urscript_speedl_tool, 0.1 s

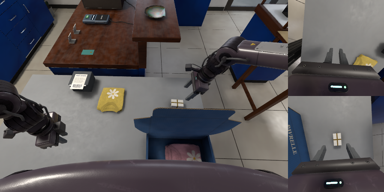R 220 566 385, -30 95 2, 8 0 100, 68. L -323 547 151, 0 100 0, -23 0 97, 20. Base. Head 0 57. Camera 720, 0 84 54, 100 0 0

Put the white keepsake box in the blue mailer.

speedl(in_tool([-0.052, 0.010, 0.147, 0.00, 0.00, 0.00]), a=5) # right
rq_move(98) # right
speedl(in_tool([0.000, 0.000, 0.000, 0.00, 0.00, 0.00]), a=5) # left
rq_move(209) # left
set_base([0.000, 0.000, 0.00])
set_head([0.00, 0.00])
